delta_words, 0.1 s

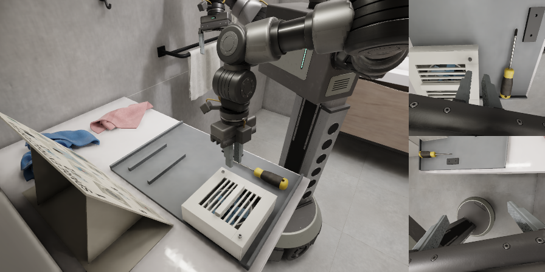R 48 254 919, 4 90 -43, -91 20 35, 110. L 77 413 461, 6 100 -7, 80 0 60, 20. Base. Camera 527, 0 59 81, 100 0 0

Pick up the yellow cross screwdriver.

R right 0 L right 21 up 1 near 2 tipnear 2 ccw 27 tipright 2 open 21 B500500500
